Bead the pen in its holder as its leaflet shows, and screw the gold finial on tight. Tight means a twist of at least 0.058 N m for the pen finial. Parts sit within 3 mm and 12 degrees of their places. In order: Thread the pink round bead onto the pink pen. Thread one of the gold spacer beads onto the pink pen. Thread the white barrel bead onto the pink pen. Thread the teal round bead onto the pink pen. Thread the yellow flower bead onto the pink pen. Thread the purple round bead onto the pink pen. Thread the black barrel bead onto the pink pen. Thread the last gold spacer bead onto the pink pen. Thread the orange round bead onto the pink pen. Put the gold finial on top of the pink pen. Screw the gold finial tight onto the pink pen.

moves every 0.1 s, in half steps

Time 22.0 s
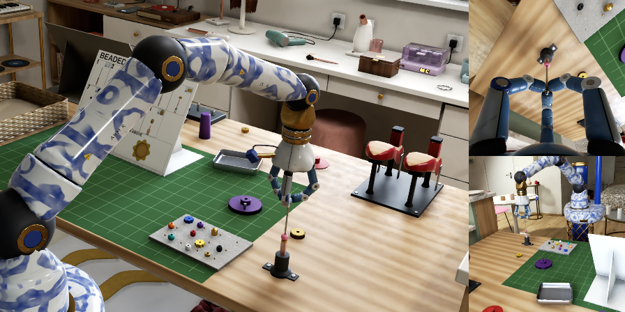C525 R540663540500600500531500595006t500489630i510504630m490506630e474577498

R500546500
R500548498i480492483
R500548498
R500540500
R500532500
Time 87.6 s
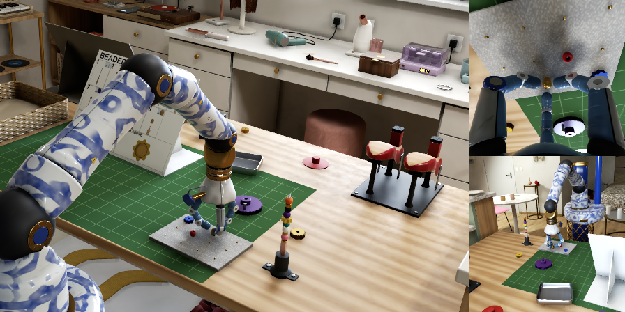C525 R502702572500600500476500597023t500480632i517510633m483510633e466591517

R500522500t500505501i496497500m505498500
R500514500t500505500i496497500m505497500
Rt500505500i495498500m505497500
Rt500504500i495498500m505497500
Rt500501499i497499498m503498498
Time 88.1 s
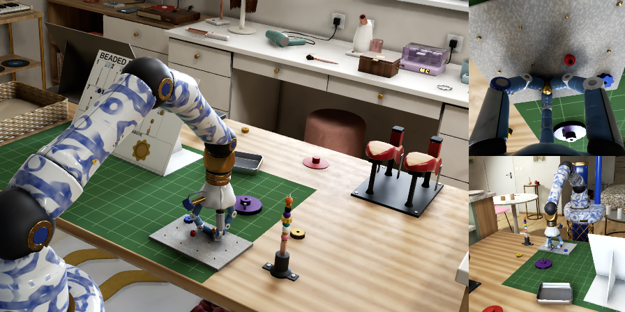C525 R502704572500600500476500597012t500486634i513507634m488507634e466593518

Rt500504496i493496494m507496494
Rt500508493i489493490m512493489
Ri488493491
R500498500i489494492m511494492
R500492500
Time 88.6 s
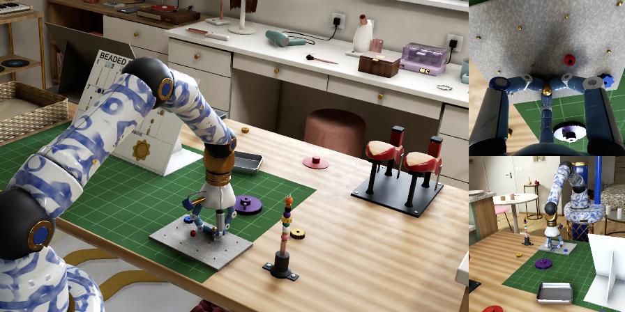C525 R502705572500600500476500597010t500487631i512506632m489506631e466593518

R500482498500498500500
R503464496500492500500i489494492
R507444495500484500500
R518424487500462500500
R528410476500440500500
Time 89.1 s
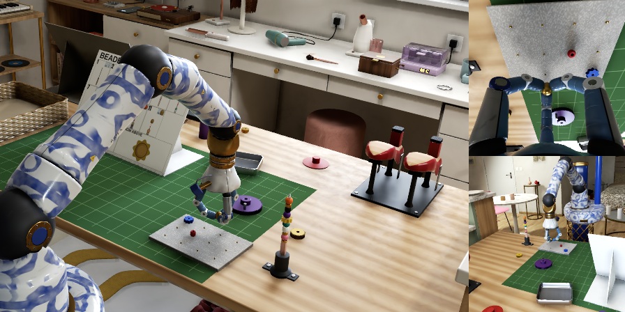C525 R504690570500600500456500590010t500487631i512506631m489506631e466586513

R535404469500428500500e509456453
R539406468498428500500
R542406466498428500500
R544408464500426500500
R549414459500426500500
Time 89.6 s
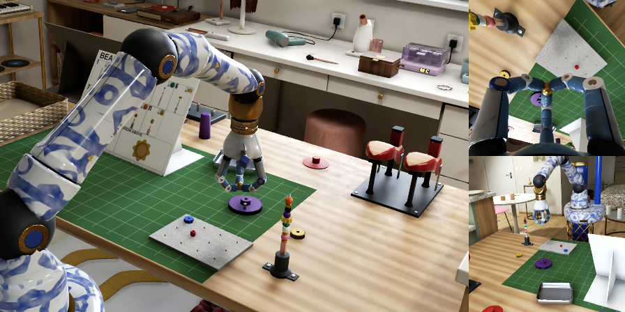C525 R515665560500600501409500541010t500487631i512506631m489506631e469575500

R555420456498428500500
R563436449498428500500
R570452442498426500500
R574472439500426500500
R574492441500432500500
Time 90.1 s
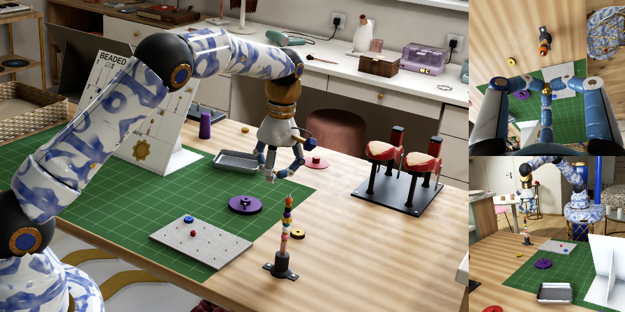C525 R533651545500600500403500475010t500487631i512506631m489506631e477574489

R558502454498456500500
R537504469498480498500
R516504486500494498500
R505502495
hold
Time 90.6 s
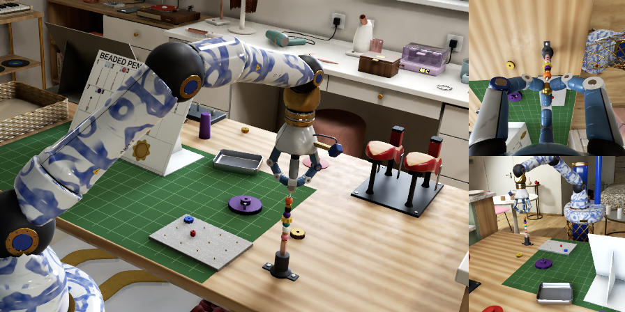C525 R540652540500600500408500461010t500487631i512506631m489506631e482576485

hold
Ri489493492m511495493
hold
hold
R498512502
R496522501
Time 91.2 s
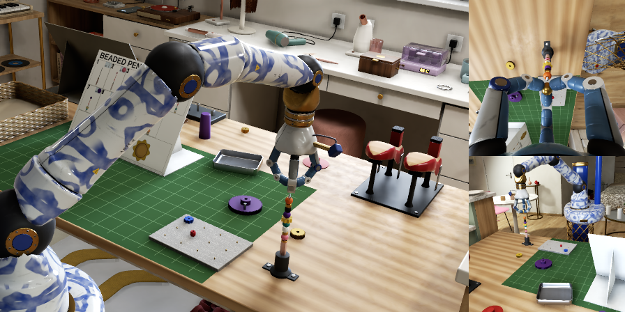C525 R540653540500600500408500461010t500487631i512506631m489506632e482576486

R498522502
R500516500
R500512500
R500510500
R500508500
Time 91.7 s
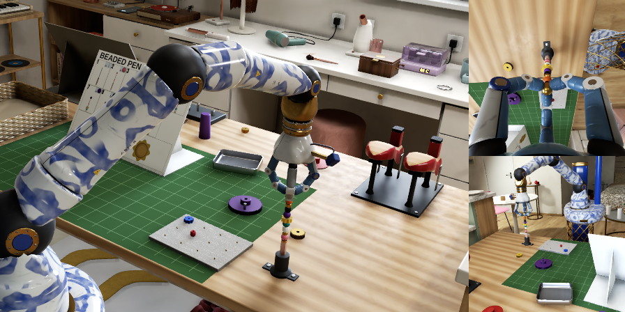C525 R540658540500600500408500461010t500487631i512506631m489506632e482577486

R500506500
hold
hold
R500502500500510500500
R500502500500528500500
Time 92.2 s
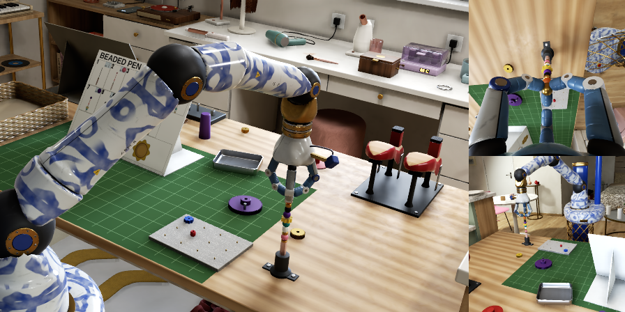C525 R540658540500600500407500463010t500487631i512506631m489506632e482577486

R500502500500562500500
R500502500500592502500
R500500500502606502500
R500500500500610500500
R500500500500610500500
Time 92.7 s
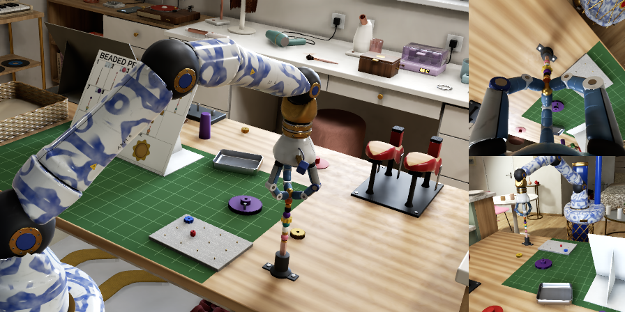C525 R540658540500600500409500542010t500487631i512506631m489506632e479577489

R500502500500608500500
R500502500500608500500
R500500500500610500500
R500500500502610500500
R500500500502608500500
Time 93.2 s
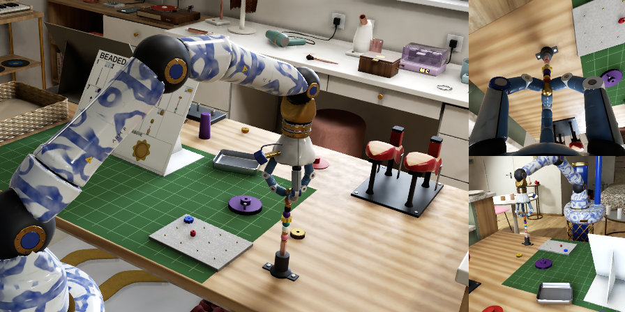C525 R540658540500600500489500599010t500487631i512506631m489506632e476576494

R500500500502608502500
R500502500500608502500t500507496i488495492
R500502498500608500500
R500500500500608500500
R500500500502608500500
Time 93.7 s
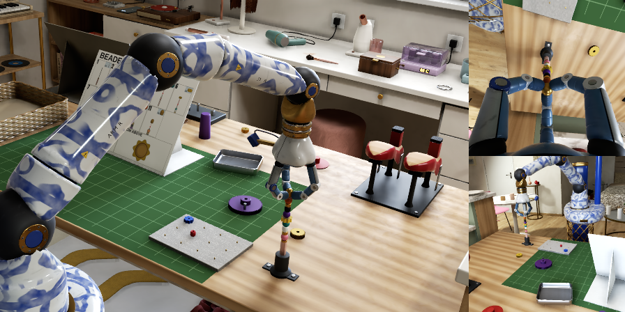C525 R540659540500600500585500553010t500487631i512506631m489506632e472577499

R500500500502608500500
R500500500500608500500
R500500500500608500500
R500500500502608500500
R500500500502608500500
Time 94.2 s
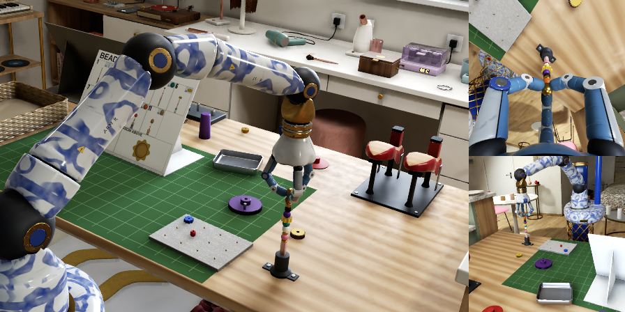C525 R540659540500600500590500456010t500487631i512506631m489506632e469578503

R500500500500608500500
R500500502500608500500
R500500500502610500500
R500500500502610500500
R500500500500608500500
